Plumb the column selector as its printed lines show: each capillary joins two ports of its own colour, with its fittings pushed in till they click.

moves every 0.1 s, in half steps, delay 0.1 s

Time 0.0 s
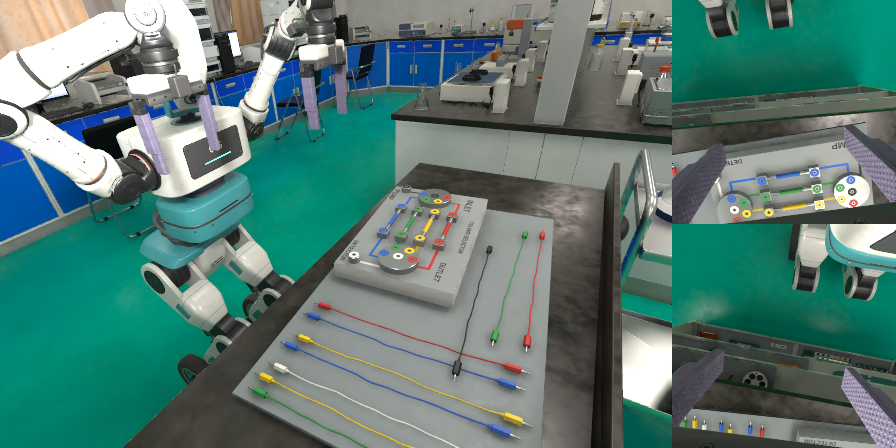C532 R415567435500600500550500587128e351527409 L488565482500600500550500587128e456523545

hold
R500496500 L500496500
R500484500e500484500 L500484500e500484500
R500468500e500466500 L500470500e500466500
R500456500e500456500 L500456500e500458500
R500448500e503456503 L500448500e500458494
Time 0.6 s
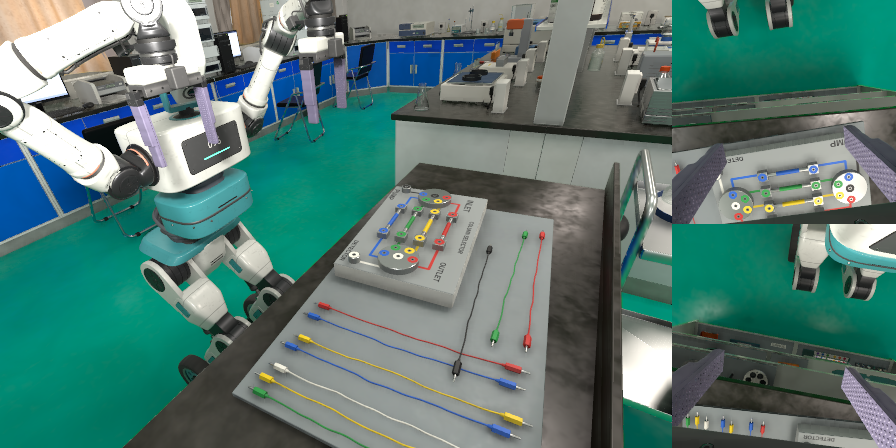C532 R415562435500600500550500587128e351524409 L488560482500600500550500587128e456520545

R500450500e503456503 L500450500e499460496
R500458500e501460501 L499458499e499460499
R500462500e500460500 L500462500e500460500
R500462500e500460500 L500460500e500460500
R500462500e499460499 L500462500e501460501
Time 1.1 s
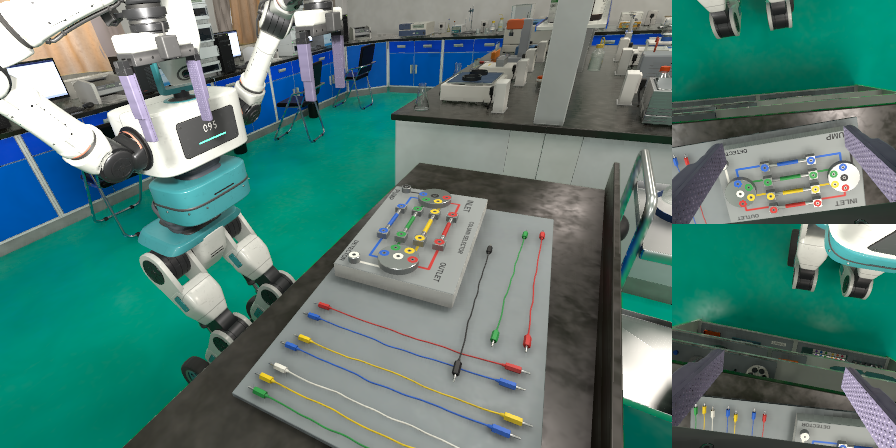C532 R415550435500600500550500587128e351512410 L488548482500600500550500587128e456509544

R500462500e499460499 L500462500e501460501
R500464500e499460499 L500464500e500458503
R500472500e499464496 L500472500e502458507
Re499480496
R500498500
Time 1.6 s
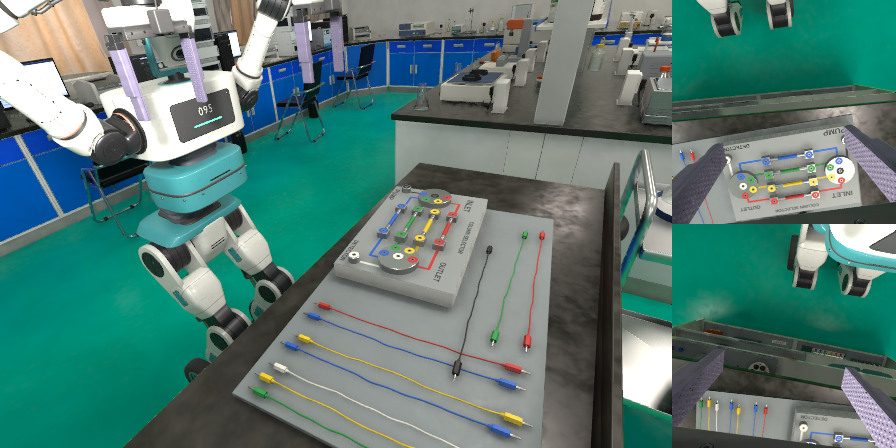C532 R415540435500600500550500587128e351501409 L488539482500600500550500587128e456497545

hold
hold
hold
L500498500
B506500497
B518500490
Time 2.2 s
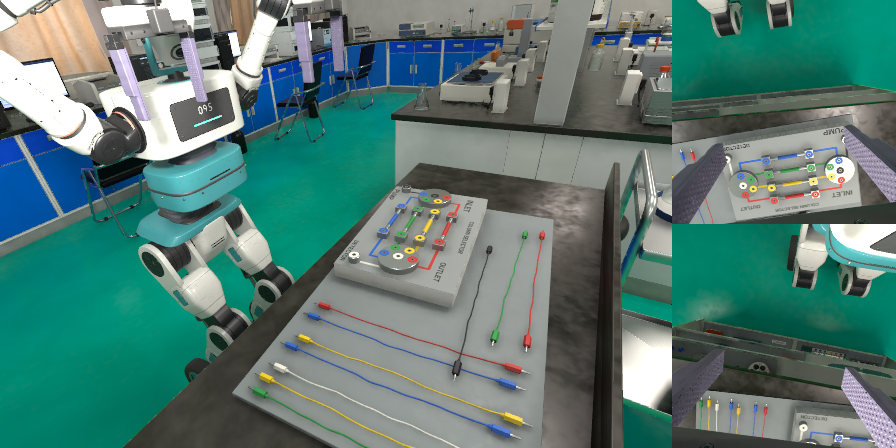C532 R415541435500600500550500587128e351501409 L488539482500600500550500587128e456497545

B532499482
B544499476
B554499471
B559499467
B561498466
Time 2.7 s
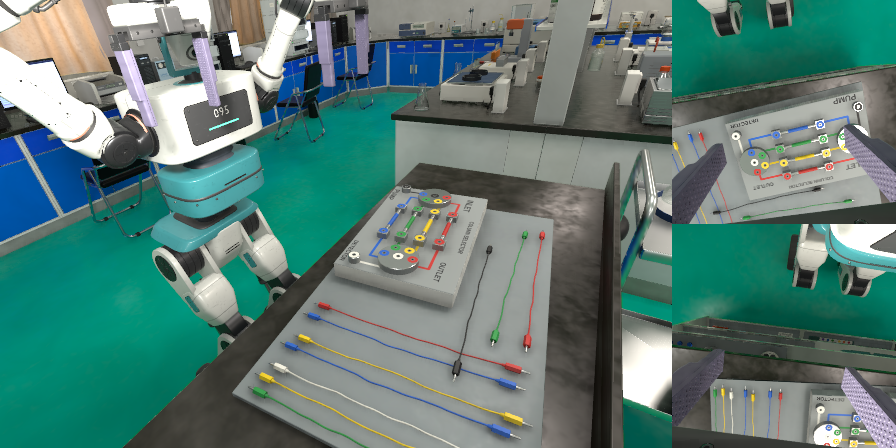C532 R427541421500600500557500582128e359501401 L503539461500600500557500582128e474497530

R499500499 B561498467
B557498469
L499500499 B549498472
B538499478
B525500485
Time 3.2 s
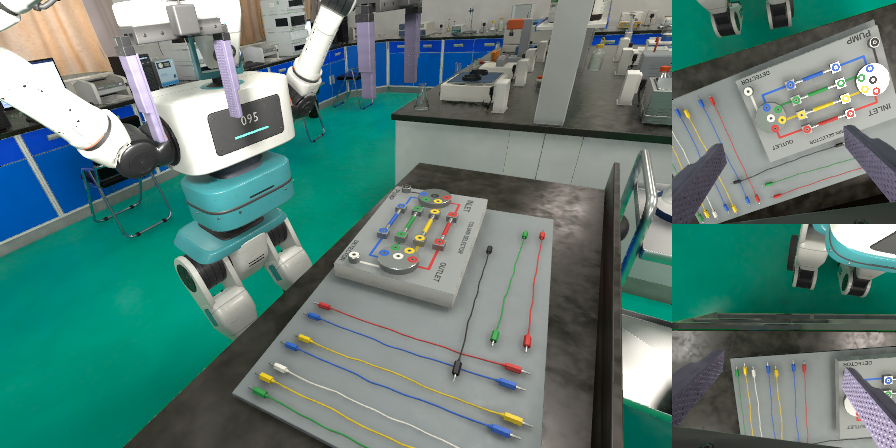C532 R440541398500600500566500575128e371501386 L522539429500600500566500575128e501497500

R499498504 L499498504 B512500493
B502500502
L499498504 B499500510
B499500518
B500500527
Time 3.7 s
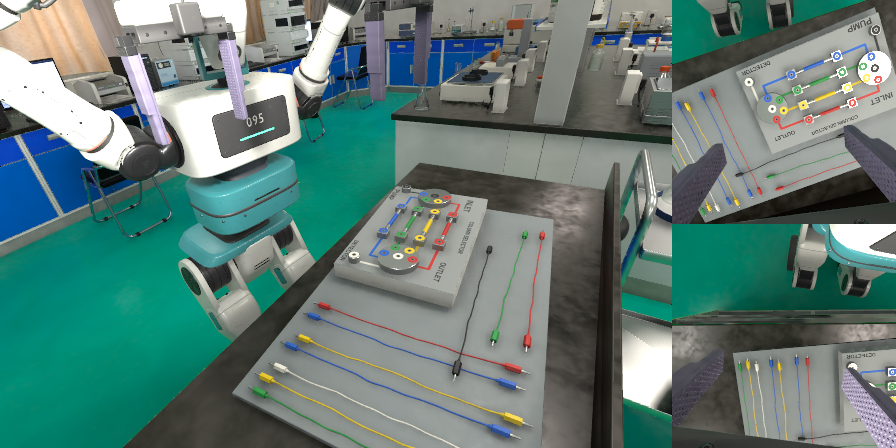C532 R443540395500600500566500575128e374501382 L524539427500600500566500575128e506497494

B501500536
R501500501 L500498503 B501500543
R503500500 B500500550
B500500557
B500500563
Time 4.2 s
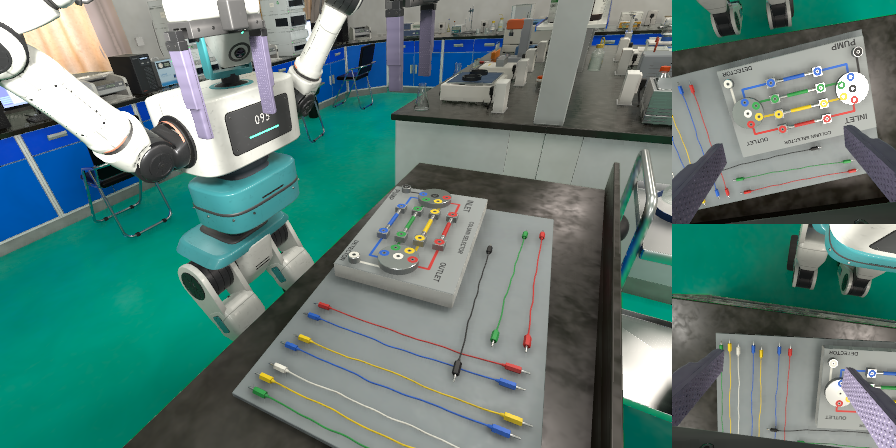C532 R458541400500600500554500584128e390501377 L533539444500600500553500585128e504497507

L501500501 B500500568
B500500573
B500500576
B500500579
B500500581
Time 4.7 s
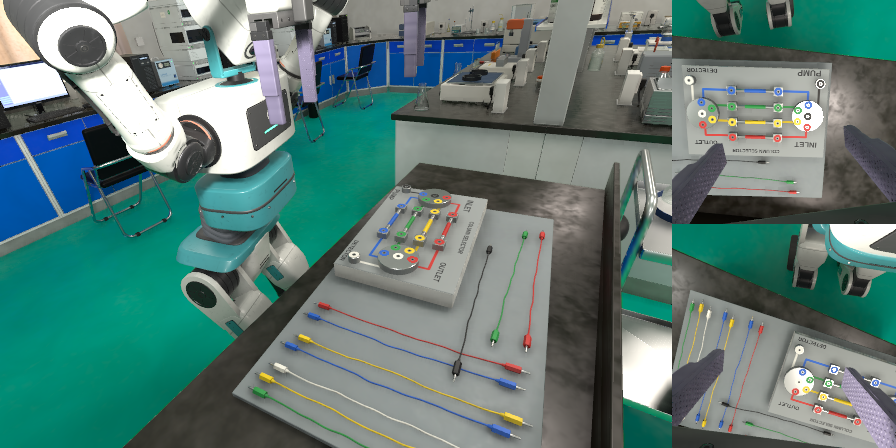C532 R479541414500600500529500596128e419501373 L540539476500600500529500596128e495497528

B500500582
B500500581
B500500580
B500500578
B500500576
